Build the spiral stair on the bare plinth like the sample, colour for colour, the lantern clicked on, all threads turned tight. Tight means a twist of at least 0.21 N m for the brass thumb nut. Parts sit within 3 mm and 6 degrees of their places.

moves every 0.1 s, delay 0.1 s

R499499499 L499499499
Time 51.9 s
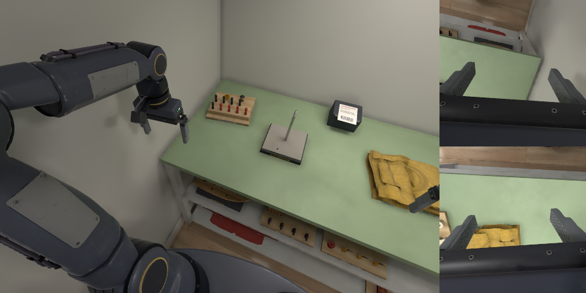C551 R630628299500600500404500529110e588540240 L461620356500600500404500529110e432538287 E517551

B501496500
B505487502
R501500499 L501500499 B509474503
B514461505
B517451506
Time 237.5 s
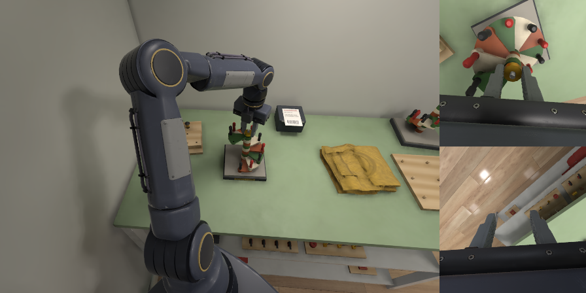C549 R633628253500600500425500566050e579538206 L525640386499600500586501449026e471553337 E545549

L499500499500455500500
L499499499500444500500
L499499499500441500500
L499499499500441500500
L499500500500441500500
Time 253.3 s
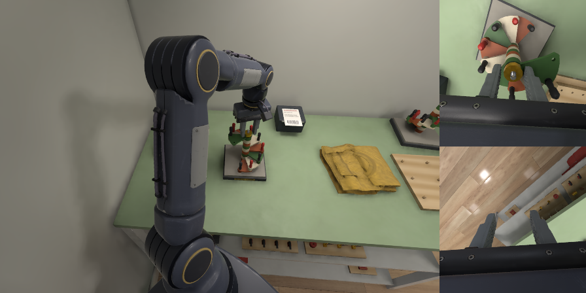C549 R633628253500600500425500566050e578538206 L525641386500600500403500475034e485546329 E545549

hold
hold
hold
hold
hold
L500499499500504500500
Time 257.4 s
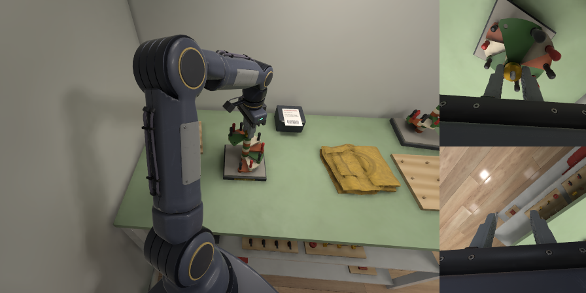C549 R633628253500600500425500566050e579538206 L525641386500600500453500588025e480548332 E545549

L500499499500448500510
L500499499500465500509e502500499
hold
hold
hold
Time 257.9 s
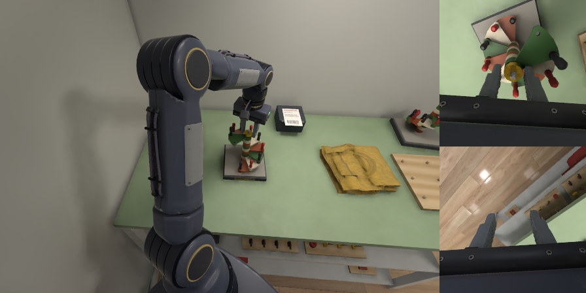C549 R633628253500600500425500566050e578538206 L525641386500600500412500547034e482547330 E545549

hold
hold
L499495500
L499490500501499500500
L503482499502496499500
L508478499503492499500
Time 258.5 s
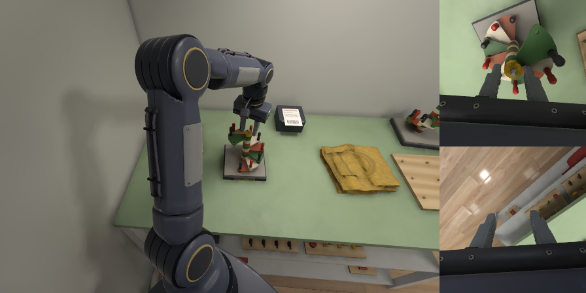C549 R633628253500600500425500566050e578538206 L525638386500600501411500546034e481547330 E545549

L518483499506483498500
L527495499510475497492
L529510499511473497500
L524522499509477498500
L516529499507483499500
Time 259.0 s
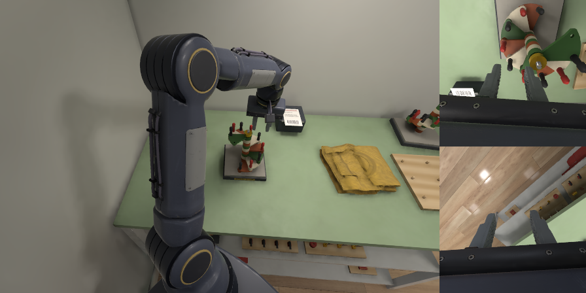C549 R633628253500600500425500566050e578538206 L536636386501599515401500512034e485545326 E545549

L510529499505489499500
L505523499503493500500
L502514500501496500500
L500506500
hold
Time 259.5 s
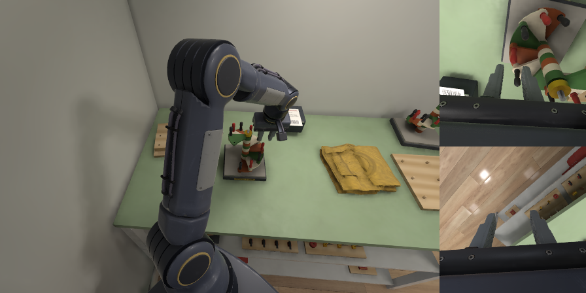C549 R633628253500600500425500566050e578538206 L541647386499598520400500496026e493547328 E545549

hold
L500499499
hold
L500503499
L499507499
L499514500
L499518500
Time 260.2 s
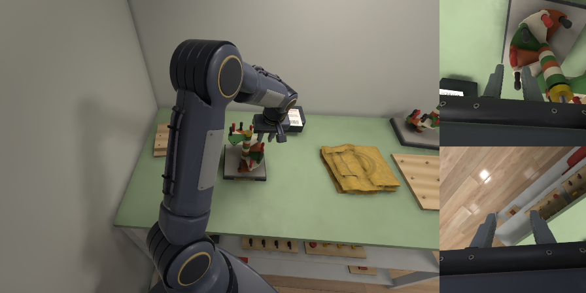C549 R633628253500600500425500566050e578538206 L541650386499598520400500497026e494548329 E545549

L499516500
L499511499
hold
L499501499
hold
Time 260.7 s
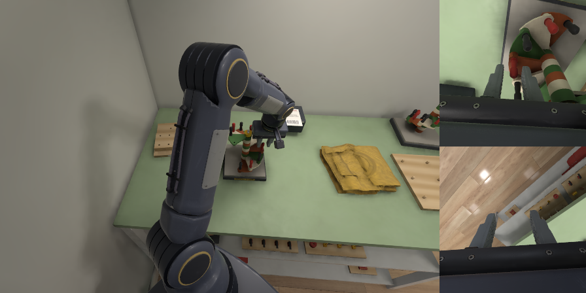C549 R633628253500600500425500566050e578538206 L541656386499598520400500496026e497550331 E545549

L499499500501500500482
hold
hold
hold
hold
hold
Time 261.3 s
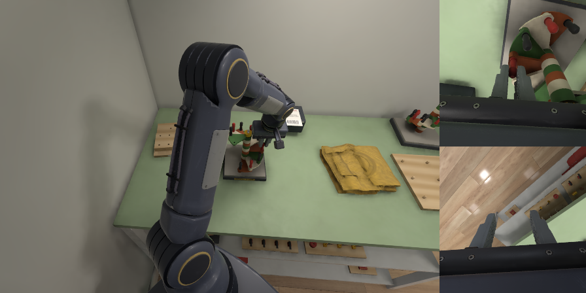C549 R633628253500600500425500566050e578538206 L541656386499598521400500496011e497550331 E545549

hold
L500499499500500500496
L500499498500501499504
L499500497500504499500
L499500497500504500500
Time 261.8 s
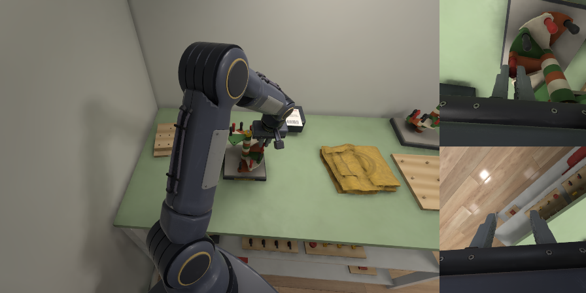C549 R633628253500600500425500566050e578538206 L541656386500598521400500497011e497549331 E545549

hold
L500499499500501500500
hold
hold
hold
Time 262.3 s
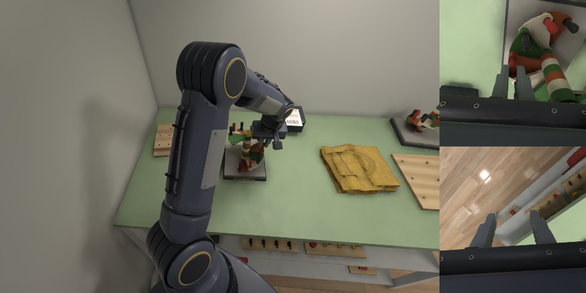C549 R633628253500600500425500566050e578538206 L541656385500598521400500501011e496549331 E545549

hold
L499500499500500500515
hold
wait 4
L500496499
L500491498
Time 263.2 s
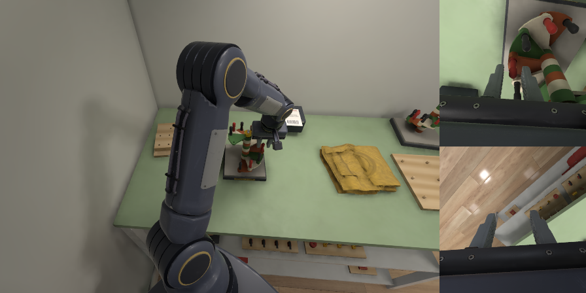C549 R633628253500600500425500566050e578538206 L540656385500598521400500501026e496549331 E545549

L497482496499499500500
L493472496497496500500
L484465498494491499512
L473465501490485499500
L466472503488482498500
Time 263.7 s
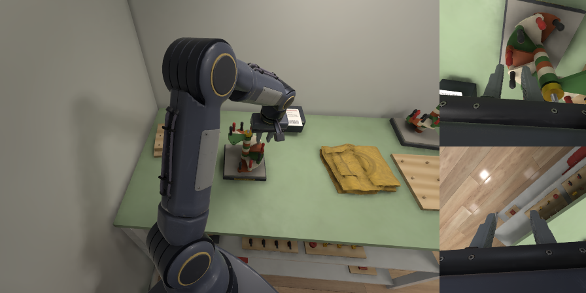C549 R633628253500600500425500566050e578538206 L538645384499599517400500495026e490546327 E545549

L468484504488483498500
L474495503491487499500
L485506502
L492511501499498501500
L493511500
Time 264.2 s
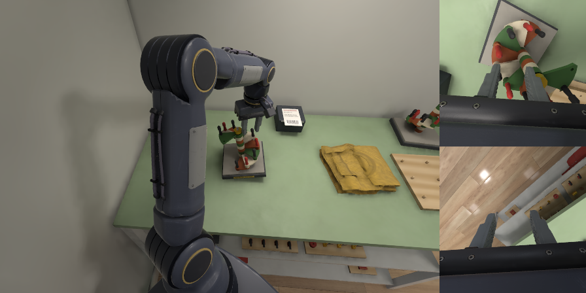C549 R633628253500600500425500566050e578538206 L526638386501600501404501471036e484546328 E545549

hold
hold
hold
hold
hold
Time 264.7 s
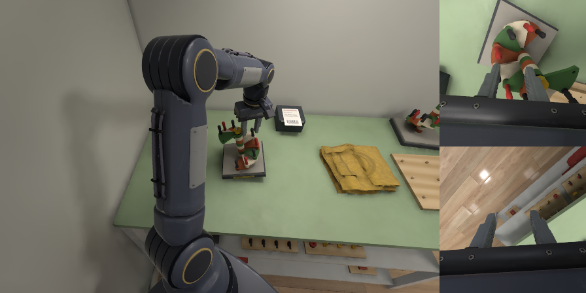C549 R633628253500600500425500566050e578538206 L526639386501600500404501471036e484546328 E545549

hold
hold
hold
hold
hold
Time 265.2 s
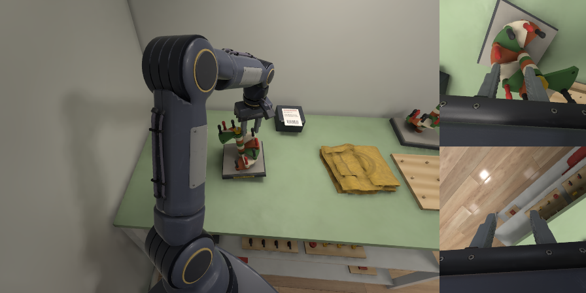C549 R633628253500600500425500566050e578538206 L526639386501600500404501471036e484546328 E545549

hold
hold
hold
hold
hold
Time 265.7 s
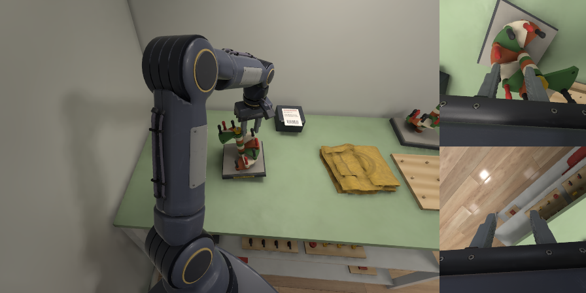C549 R633628253500600500425500566050e578538206 L526639386501600500404501471036e484546328 E545549

hold
hold
hold
hold
L497506500
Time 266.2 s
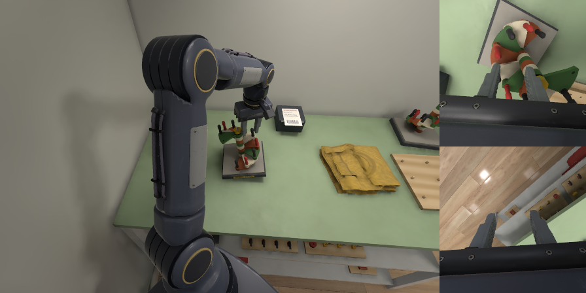C549 R633628253500600500425500566050e578538206 L526639386501600500404501471036e484546328 E545549

L499506500
L501506500
L501505500
L501504500
L501503500
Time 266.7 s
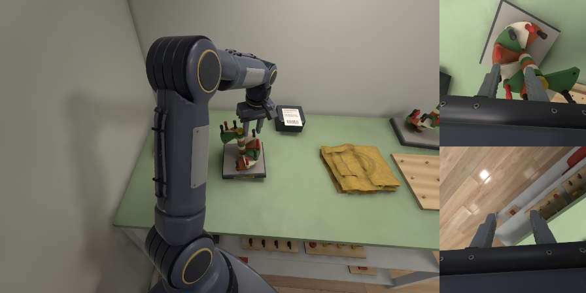C549 R633628253500600500425500566050e578538206 L528640386501600500404501471036e486546329 E545549

L502502500
L502502500
L502501500
L502500500
L503499500
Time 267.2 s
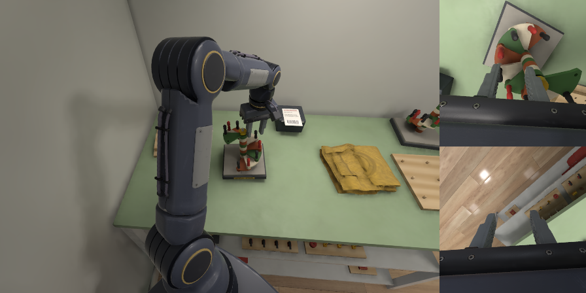C549 R633628253500600500425500566050e578538205 L531641385501600500404501471037e487547329 E545549

L503499500
L503499500
L502499500
L502499500
L502498499
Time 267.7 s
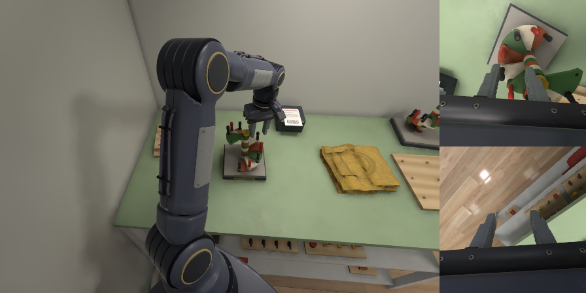C549 R633628253500600500425500566050e578538205 L534641385501600500404501471037e489547330 E545549

L502498499
L501499500
L502499500
L503499500
L504500499
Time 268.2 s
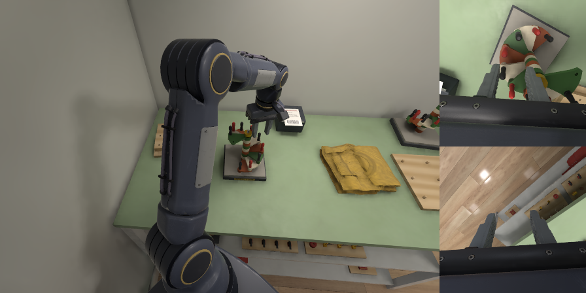C549 R633628253500600500425500566050e578538205 L536640385501600500404501471038e490548330 E545549

L503500499
L503500499
L503500499
L502500499
L501499499
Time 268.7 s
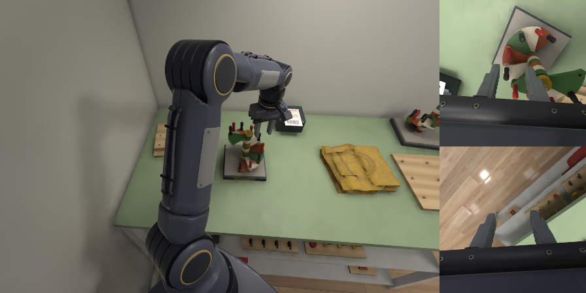C549 R633628253500600500425500566050e578538206 L538641385500600500404500471038e492548331 E545549

L500496499
L500491499
L500485500
L500481500
L499482499
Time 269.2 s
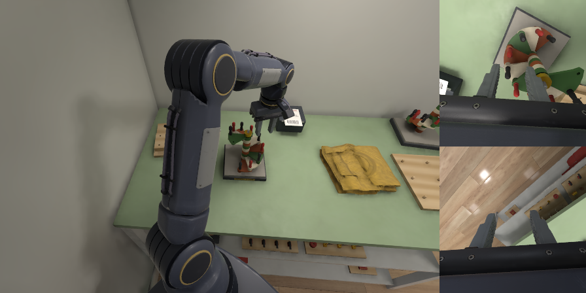C549 R633628253500600500425500566050e578538206 L539637385500600500404500471038e492548330 E545549

L499487499
L499493499
hold
hold
hold
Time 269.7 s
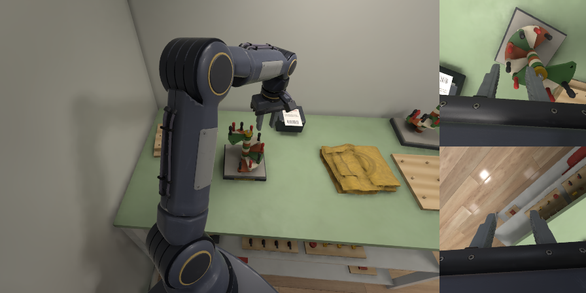C549 R633628253500600500425500566050e578538206 L538632385500600500404500471038e490547329 E545549

hold
hold
L499500500
hold
L499500500
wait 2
L495500499
L490499499500499500500
L481499500
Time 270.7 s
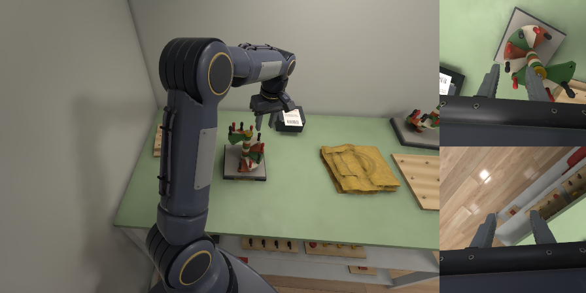C549 R633628253500600500425500566050e578538206 L537632385500600500404500471038e490547329 E545549

L475499501500499500500
L472503501500499500500
L475507501
L483513500
L493518499
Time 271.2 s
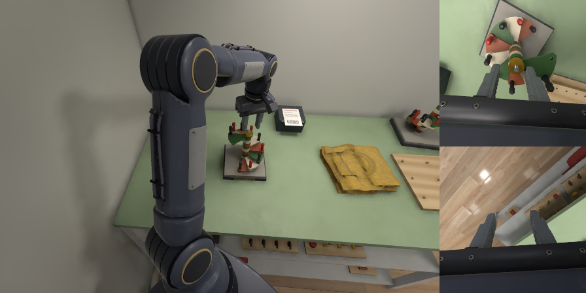C549 R633628253500600500425500566050e578538206 L526634386500600500405500469038e484545327 E545549

L499517499
L500512499
hold
L499501499
hold
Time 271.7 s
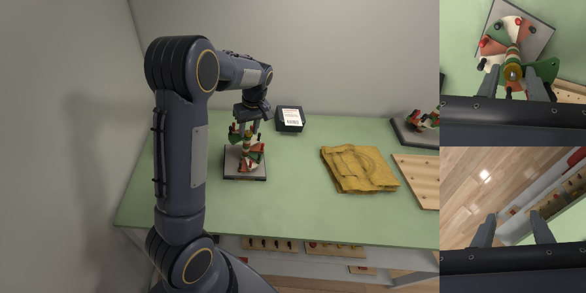C549 R633628253500600500425500566050e578538206 L525641386500600500405500469038e485546329 E545549

hold
L499499499500500500479
hold
hold
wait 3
L499499499500511500500
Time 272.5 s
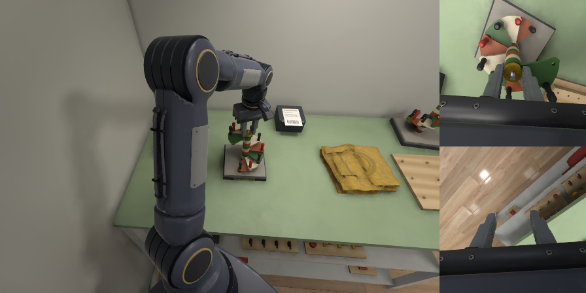C549 R633628253500600500425500566050e578538206 L525641386500600500405500469027e485546328 E545549

L499499499500532500500
L499500499500549500500
L499500499500555500500
L499500499500555500500
L499499499500556500500
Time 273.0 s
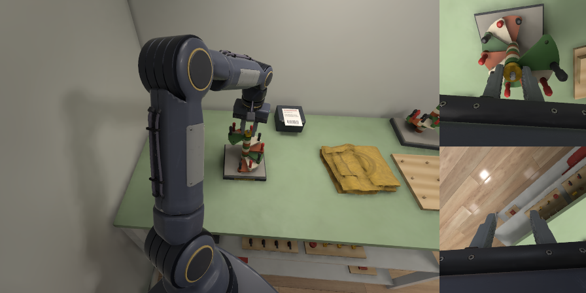C549 R633628253500600500425500566050e578538206 L525641386500600500407500536027e482547330 E545549

L499499499500555500500
L499499499500555500500
L499499499500555500500
L499500499500555500500
L499499499500549500500
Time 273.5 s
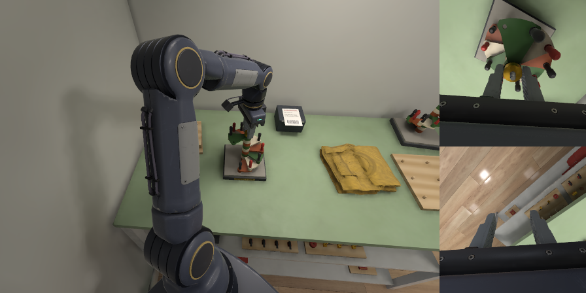C549 R633628253500600500425500566050e578538206 L525641386500600500478500598027e479548332 E545549

L499499499500537500500
L500499499500526500500
L501500499500522500500
L501500499500522500500
L500500499500522500500
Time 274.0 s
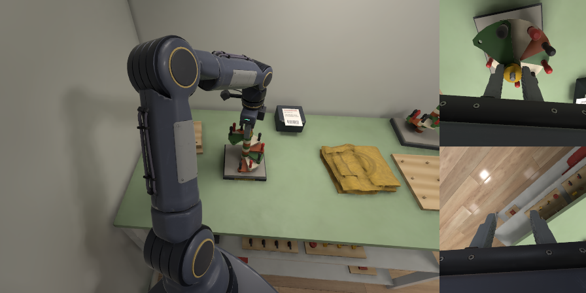C549 R633628253500600500425500566050e579538206 L525641386500600500535500594025e477549333 E545549

L500500499500523500500
L500500499500523500500
L500499499500519500500
hold
L499499499500498500500
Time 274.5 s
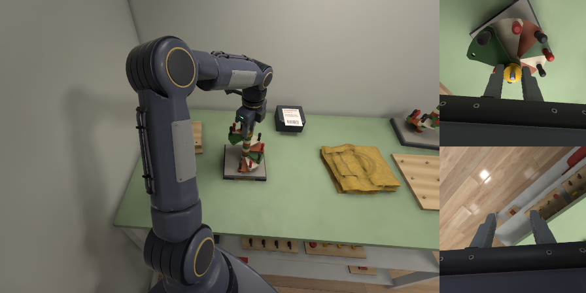C549 R633628253500600500425500566050e578538206 L525641386500600500564500576025e476550334 E545549

hold
hold
hold
hold
L499499499500505500500
L500499499500509500500
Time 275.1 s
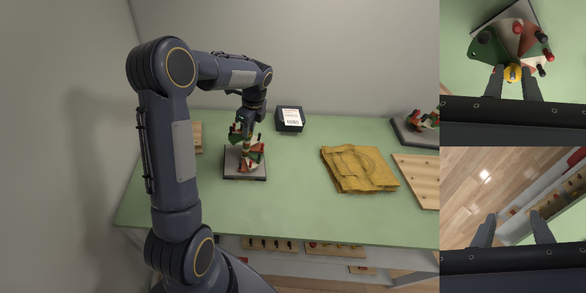C549 R633628253500600500425500566050e578538206 L525641386500600500563500578025e475550334 E545549

L500499499500509500500
hold
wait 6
L500499499500501500515
L500498499
L500493499
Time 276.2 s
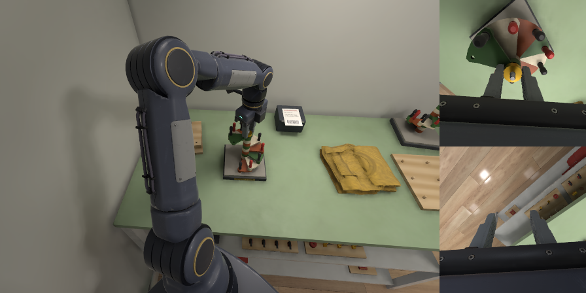C549 R633628253500600500425500566050e578538206 L525641386500600500569500573025e475550334 E545549

L500486499
L499473499
L495467502500501500500
L480473515
L463486528500502500500
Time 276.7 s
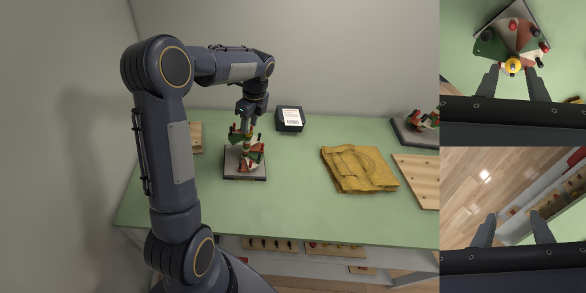C549 R633628253500600500425500566050e578538206 L524632386500600500569500572040e474548332 E545549

L452496537500502500500
L448499540500503500497
L448500540
L448500539500502500500
L448500540501502500500
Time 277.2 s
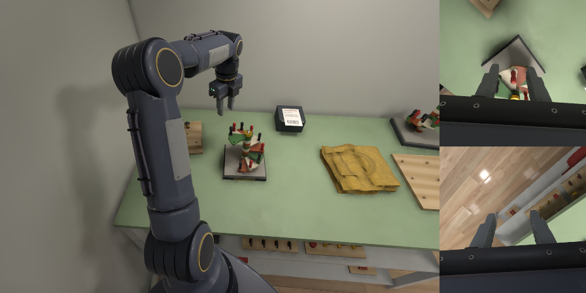C549 R633628253500600500425500566050e579538206 L502628404500600500572500569040e469551336 E545549

L450503539501503500500
L452514537
L457527533500502500500
L465541527
L472551522501501500500
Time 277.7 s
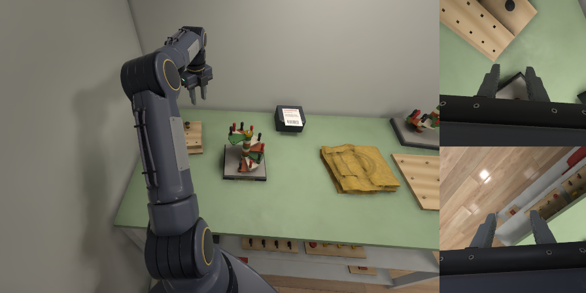C549 R633628253500600500425500566050e579538206 L477634424501600500575500566037e465564348 E545549

L477554518501501501500
L478553516501501501500
L482546513501501500500
L485537511
L490525507
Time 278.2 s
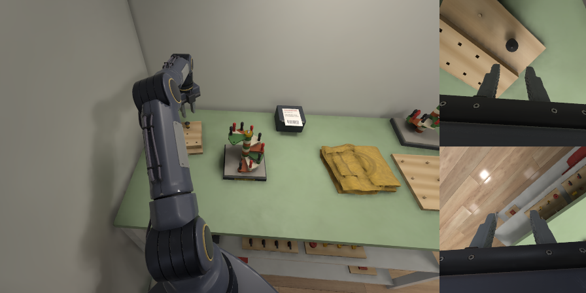C549 R633628253500600500425500566050e579538205 L465661434500600500576500565037e462581358 E545549

L494514504
L497505501
hold
hold
hold
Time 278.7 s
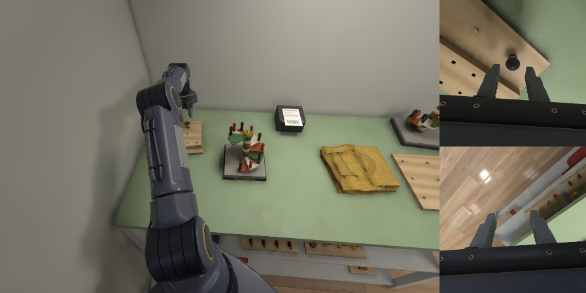C549 R633628253500600500425500566050e579538205 L462669437500600500576500565037e461588361 E545549

hold
L500499499500501500500
L501498499
hold
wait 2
L500503498
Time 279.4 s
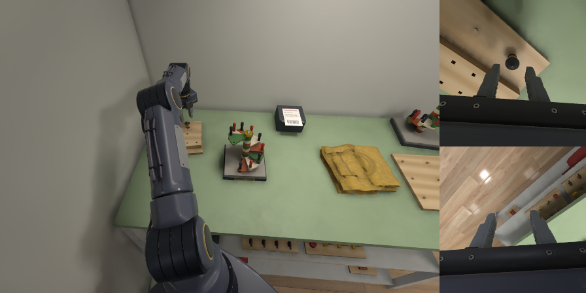C549 R633628253500600500425500566050e579538205 L462668437500600500577500564037e462588361 E545549

L500508498
L500515498
L499519499
L499517499
L500511499500499500479
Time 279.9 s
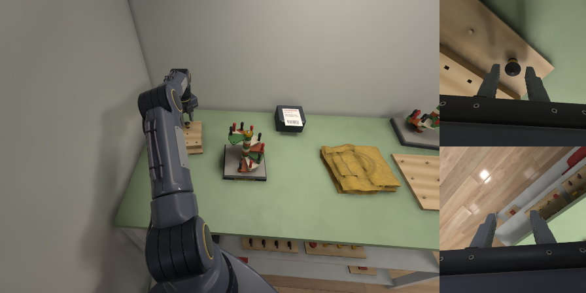C549 R633628253500600500425500566050e579538205 L462675436500600500577500564037e461590362 E545549

hold
L500500499
hold
hold
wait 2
L500493499500500500490
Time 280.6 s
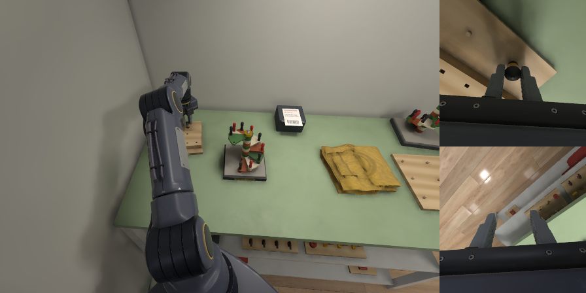C549 R633628253500600500425500566050e579538205 L462677436500600500576500565023e461592363 E545549

L501486499
L504474498
L509465496
L519454494
L528447492500501500500
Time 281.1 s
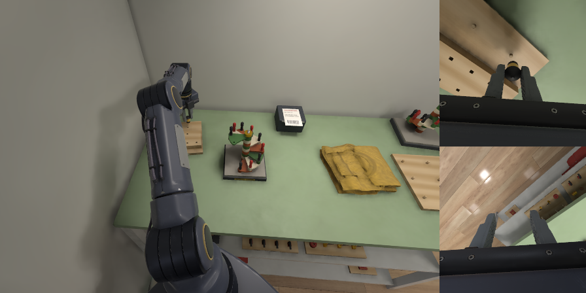C549 R633628253500600500425500566050e579538205 L464666436500600500576500565023e462587361 E545549

L533444491
L533443490
L534443490
L535445488
L540452481
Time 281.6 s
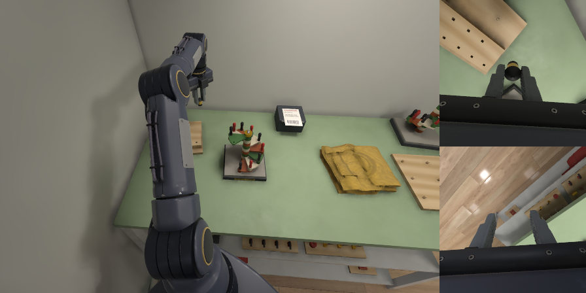C549 R633628253500600500425500566050e579538206 L481638432500600500577500564023e469573355 E545549

L545463473
L549479465500501500500
L550491459
L547498454
L542501451
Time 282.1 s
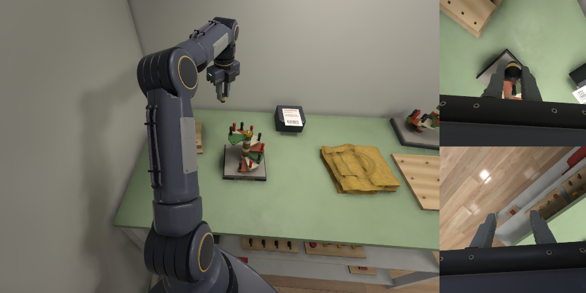C549 R633628253500600500425500566050e578538206 L505625416500600500577500564023e475559345 E545549

L536504446500501500500
L530505444
L522504450
L518504458
L511503472
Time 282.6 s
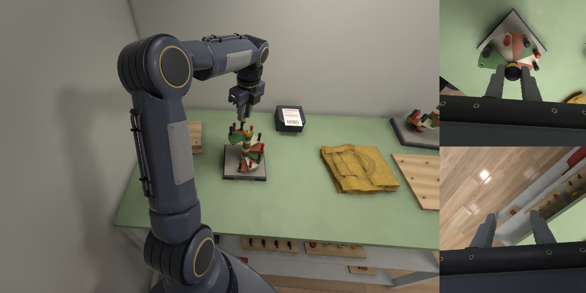C549 R633628253500600500425500566050e578538206 L521627390500600501578500563023e474548331 E545549

L506502482
L502500491
hold
hold
hold
hold
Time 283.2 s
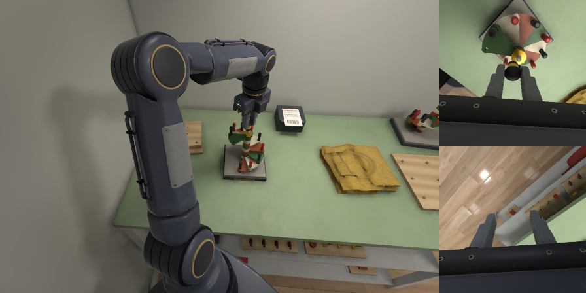C549 R633628253500600500425500566050e578538206 L524628383500600500578500563023e473546328 E545549

hold
L499500500
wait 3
L500501501
L501504504
L502506506
L502508505
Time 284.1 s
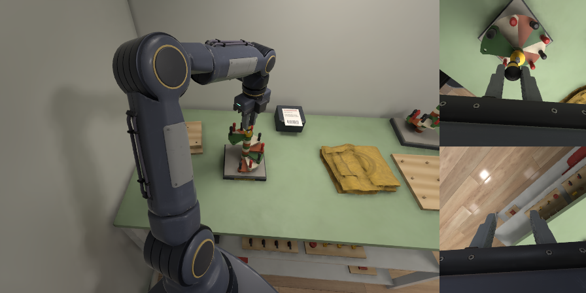C549 R633628253500600500425500566050e578538206 L524629384500600500578500563023e474546329 E545549

L501508502
L500508500
L499507499
L499507499
L499505499
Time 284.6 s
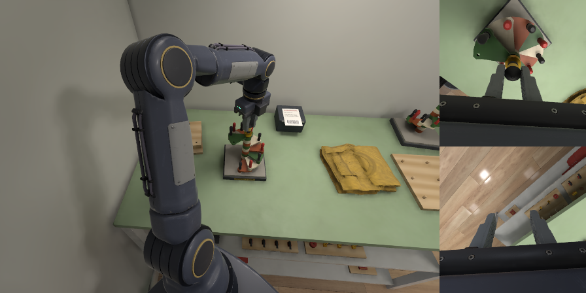C549 R633628253500600500425500566050e578538206 L525633386500600500578500563023e475548331 E545549

L499507499
L499508499
L499508499499500500500
hold
hold
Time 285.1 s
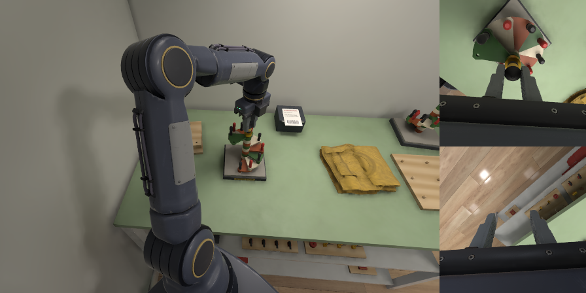C549 R633628254500600500425500566050e579538206 L525634386500600501578500563023e475548332 E545549

L498504499
L498502499
L499500499
L499498499
L499497499
hold
